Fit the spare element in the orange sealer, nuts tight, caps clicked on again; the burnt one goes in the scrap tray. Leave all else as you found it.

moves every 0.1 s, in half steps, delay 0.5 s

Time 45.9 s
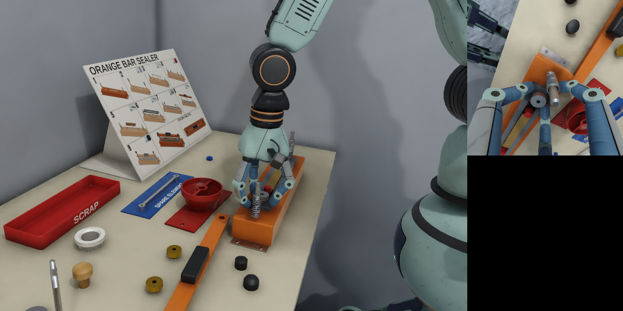C523 R521589413499600500406499533044t500470646i526515647m474515646e564450413

R512500576
R536500555
R538500499t500514497
R519500451t500505499
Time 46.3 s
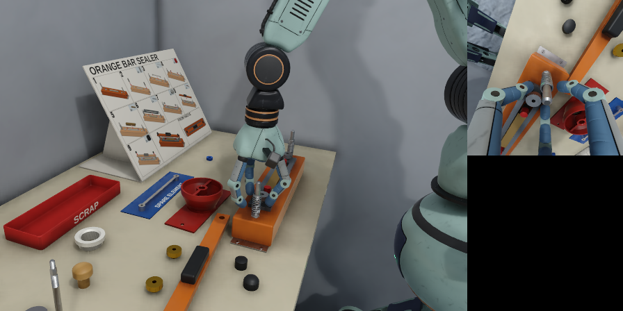C523 R518589413500600500405500533044t500470646i526515647m474515646e563451413

R489498438t500501500
R465500461t500499501
R456502496
R480500545t500499500
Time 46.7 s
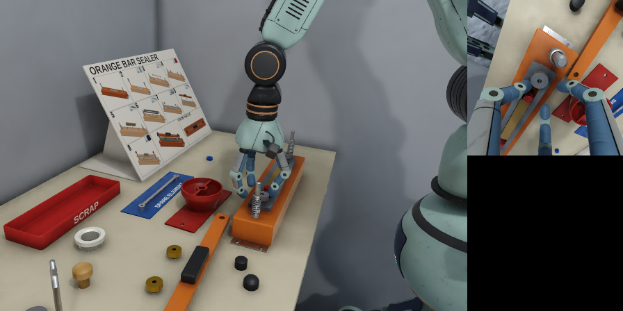C523 R521589423500600499406500533045t500469647i526515647m474515646e563451417

R514500578
R538500554t500507498
R537500502t500514497
R517500452t500505499
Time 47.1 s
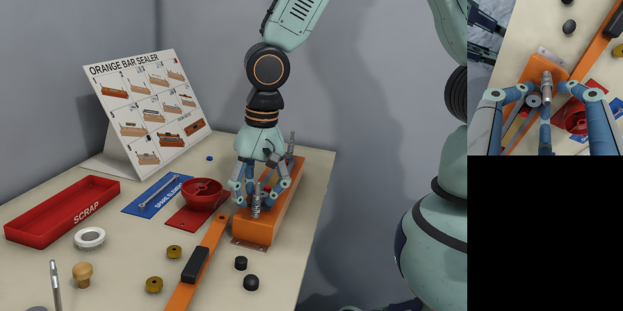C523 R518589413500600500405500533044t500471647i526515647m474515646e563451413

R489498438t500501500
R465500461t500499501
R456500496
R480500545t500499500
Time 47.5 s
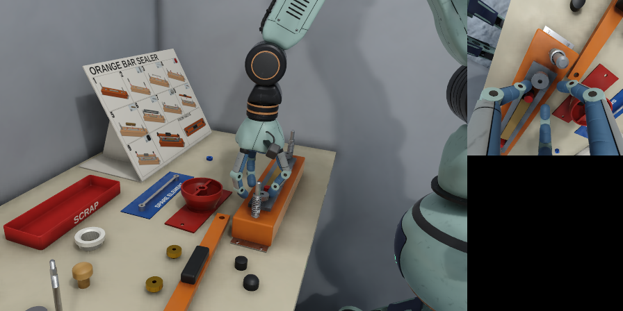C523 R521589423500600499406500533045t500469647i526515647m474515646e563451417

R514500578
R537500553
R537500498t500513498
R519500451t500504499
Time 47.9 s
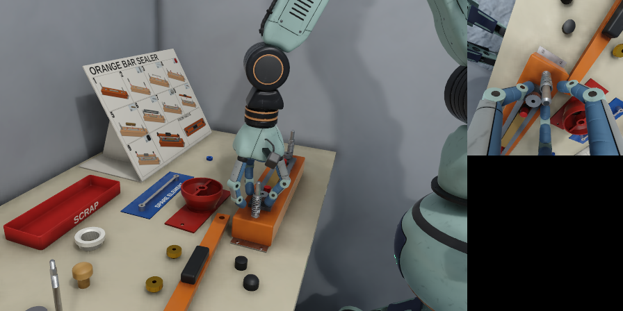C523 R517589413500600500405500533044t500471647i526515647m474515646e563451413

R490500440t500501500
R464500464t500499500
R456500494
R479500543
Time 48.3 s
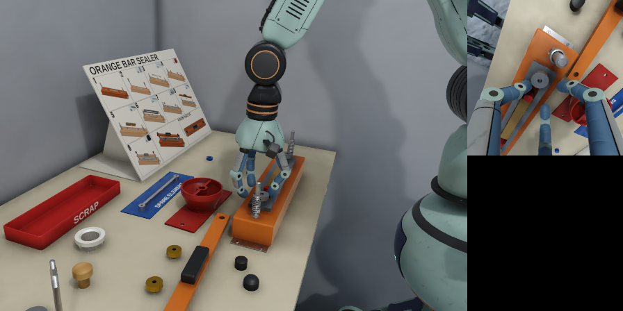C523 R521589423500600499406501533045t500469647i526515647m474515646e563451417

R514500578
R536500553
R537500498t500513498
R517500452t500504499
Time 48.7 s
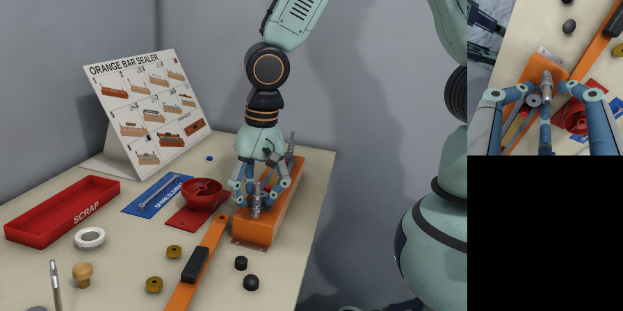C523 R517589413500600500405500533044t500471646i526515647m474515646e563451413

R490500440t500501500
R465500461t500499500
R456500496
R482500545
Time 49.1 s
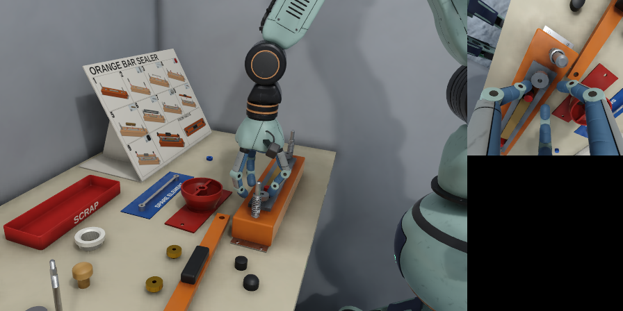C523 R521589423500600499406500533045t500469647i526515647m474515646e563451417

R514500578
R536500553
R539500501t500513498
R526500465t500504499
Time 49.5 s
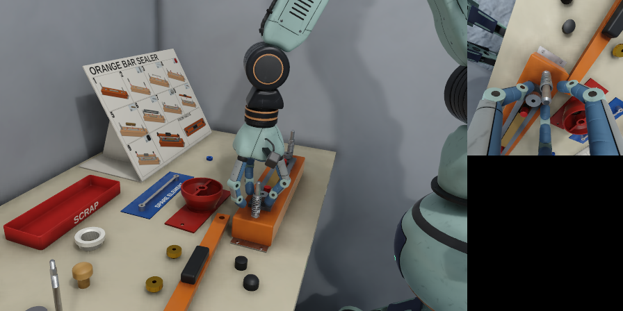C523 R517589413500600500405500533044t500471646i526515647m474515646e563451413

R508500461t500501500
R499500479t500499500
hold
R500500500
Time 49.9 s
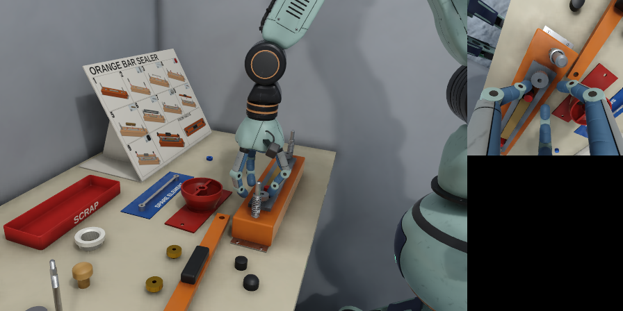C523 R521589423500600499406500533045t500469647i526515647m474515646e563451417

hold
Rt500504500i495497500m504498500
hold
Rt500504500i495497499m504498500
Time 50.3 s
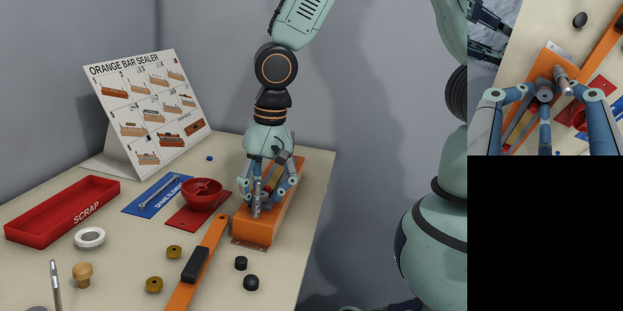C523 R523589417500600500405500533044t500471646i526515647m474515646e565450414

Rt500504500i495497499m504497500
Rt500504500i495497500m504497500
Rt500504500m504497500
Rt500504500i496498500m504498500
Rt500504500i495497500m504498500
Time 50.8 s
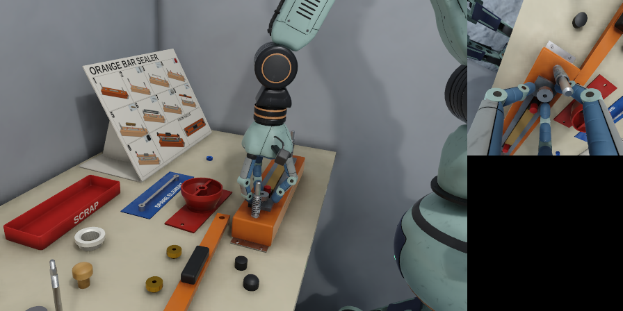C523 R523589417500600500405500533036t500474646i522513647m477514646e565450414

Rt500504500m504498500
Rt500501499i498499499m501499499
Rt500504498i494496496m506497497
Rt500508496i489494493m510494494
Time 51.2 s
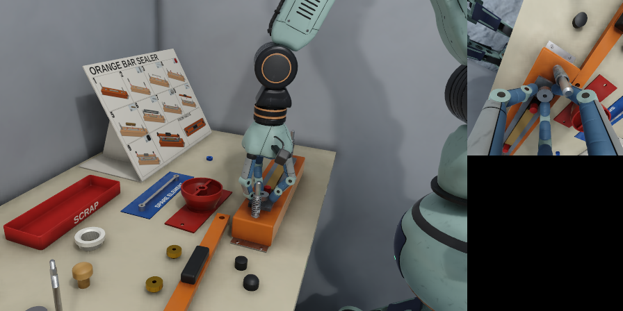C523 R523589417500600500405500533026t500479646i518510647m482510647e565450414

Rt500510496i487492493m512493494
R500496500i488493494
R500494500i489493494
Rt500506498i493495497m508497497
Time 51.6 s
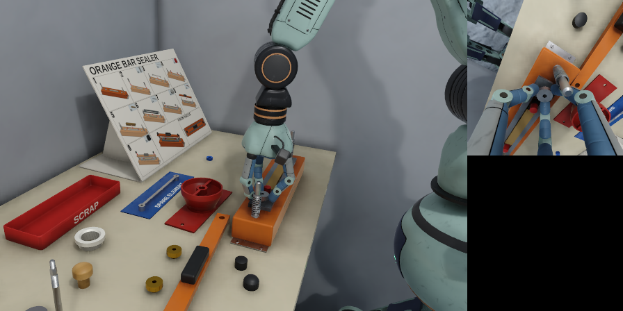C523 R523589417500600500405500533023t500480647i516510647m483510647e565450414

hold
hold
R500482500m508496496
R499464504
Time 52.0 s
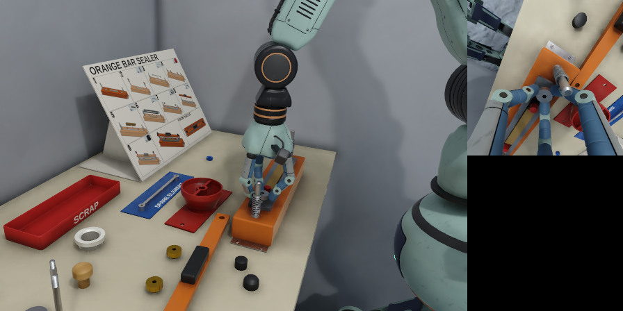C523 R523588417500600500405500533021t500481646i515509646m484509646e565450414

R495460523
R490468544
R482488570
R478510588
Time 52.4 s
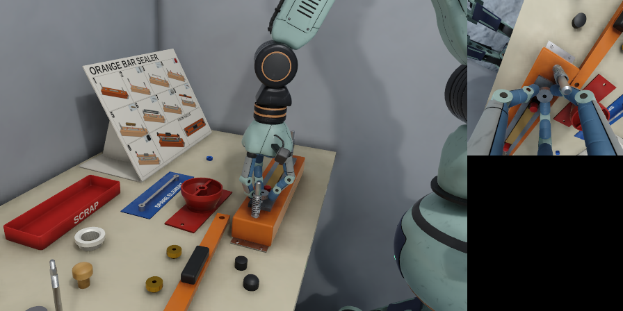C523 R523587417500600500405500533021t500481646i515509646m484509646e565449414

R476526595t500507497i491494496
R475534593t500508497i490493495m509495496
R477538591t500509496i489493494m510494495
R479542590i488493494m511494495
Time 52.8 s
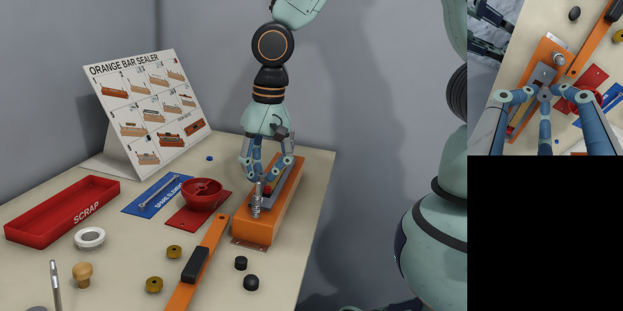C523 R521580423500600500405500532021t500481646i516509647m484509646e571446415

R479548590501502502500
R478552584
R482552570i489492494
R487552553
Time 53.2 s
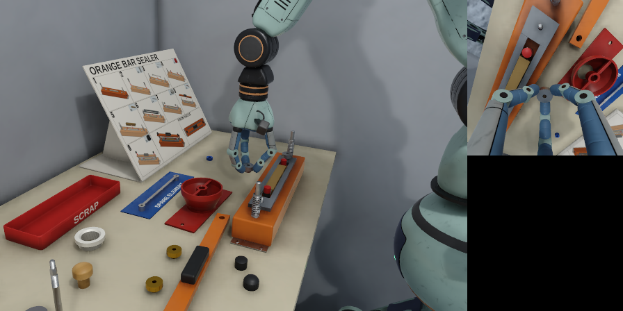C523 R516586444501600499405501533021t500481646i515509647m484509646e564452423

R493542530
R497530510
R500514500t500508497i491494495m509495496
Rt500506497i493495496m507496497
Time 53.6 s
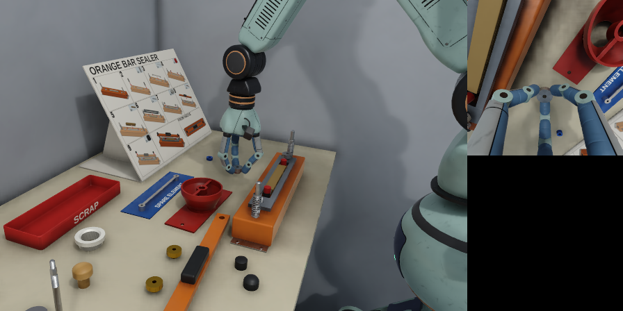C523 R511596463500600499406501533021t500481646i515509646m484509646e556462435

hold
R500500500
Rt500505498i494496497m506497497
Rt500502499i498499499m502499499
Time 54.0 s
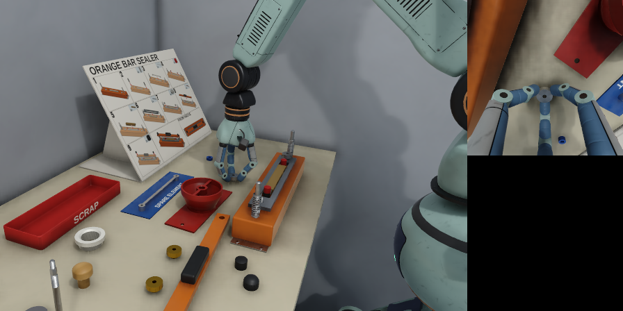C523 R510604468500600499406500533021t500481646i515509646m484509646e551470441

Rt500499500i501501500m499501500
Rt500497500i503501500m497502500
Rt500495500i504502500m496502500
hold
Rt500498500i503502500
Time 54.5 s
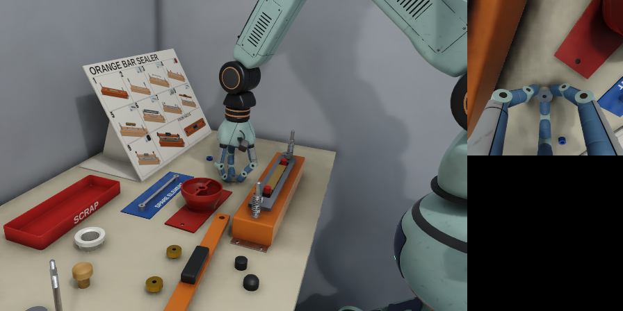C523 R510604468500600499406500533021t500481646i515509646m484509646e551470441

Ri502501500m499501500
Rm499501500
hold
R500496500
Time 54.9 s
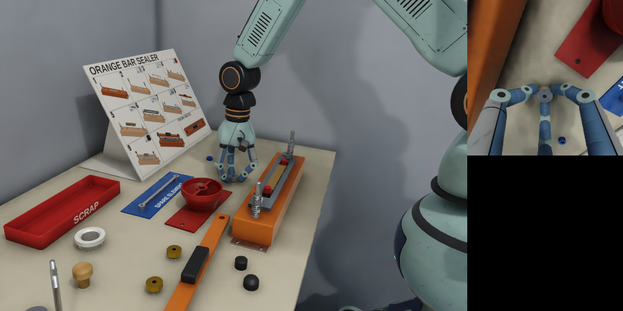C523 R510604468500600500406500533027t500478646i518510646m481511646e551470441

R500472500
R504448501
R523432505
R547428507
R570438512
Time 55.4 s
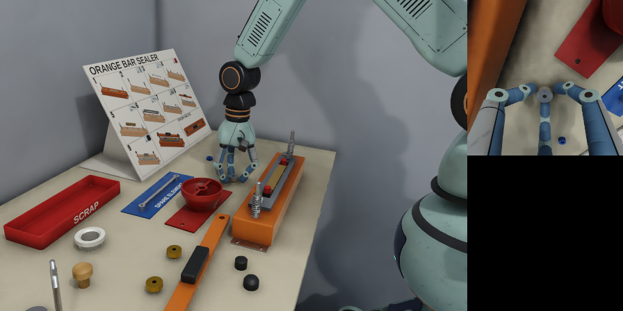C523 R510604468500600499406500533033t500475646i521512647m479512646e551470441

R586452515
R592470515501498497500
R592484515
R581504514
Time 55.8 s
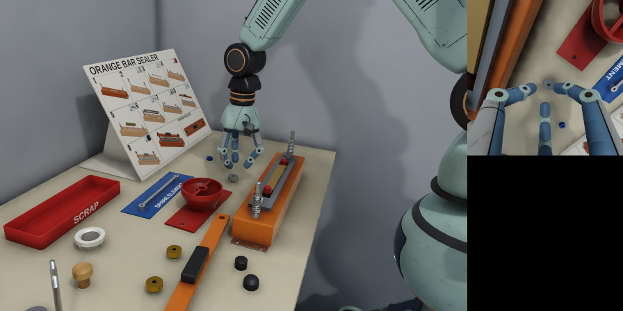C523 R513592469499600500406499533033t500475646i521512647m479512646e556464438

R563522512
R536532506
R511530502
R500516500
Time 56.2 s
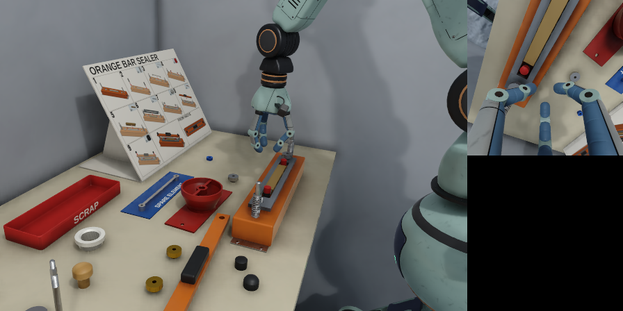C523 R532583472499600500405499533033t500475646i521512647m479512646e569453434

hold
hold
hold
hold
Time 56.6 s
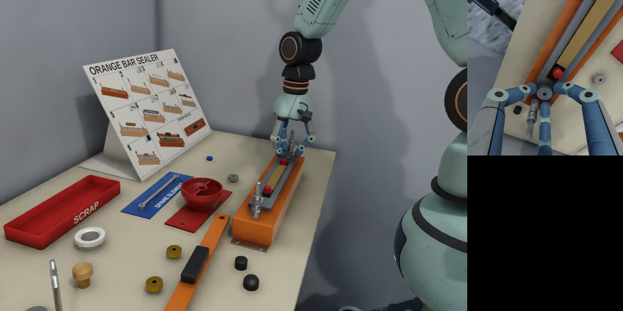C523 R543588474500600500405500533033t500475646i521512647m479512646e573452437

Rt500504500i496498500m504498500
hold
R500502500t500504500i496498500m504498500
Rt500504500i496497500m504498500
Rt500504500i496497500m500499500
Rt500499500i496497500m499500500
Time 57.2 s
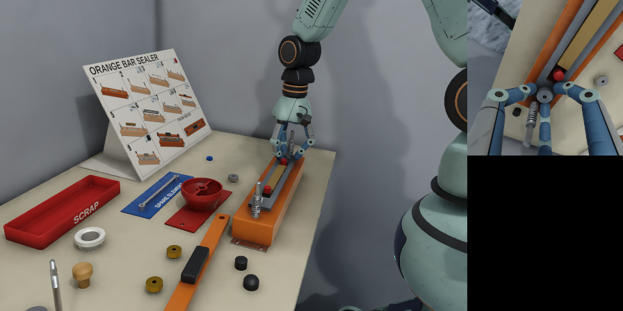C523 R543589474500600500405500533033t500476646i521512647m479512646e572453438

Rt500503499i496498498m505497498
Rt500509496i489494494m514492494
R500500500
Rt500510496i488493493m515491493
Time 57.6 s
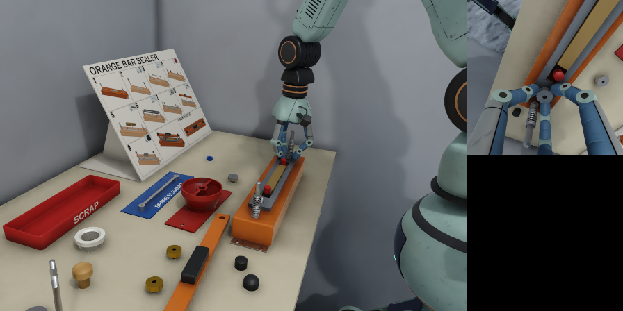C523 R543589474500600500405500533024t500480646i516509647m482511647e572453438

Rt500511495i487493492m515491492
Ri487493493
R500500500500484500500i487494493m515490492
R500498500500458500500
R500498500500438500500
R500500500500432500500
R498500501500432500500
R498498501498432501500t500512494i487492492m517491491
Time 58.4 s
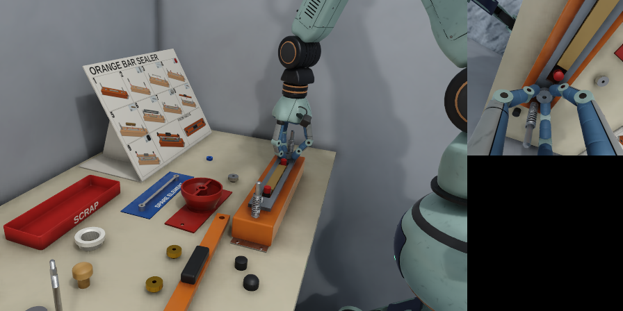C523 R543589474500600500405500533020t500482646i514508646m483510647e572453438

R498498501498430501500t500514493i485491491m519490489
R498500501500432500500t500515492i483490490m521489488
R498500501500448500500t500516492i482490489
R498498501500476500500
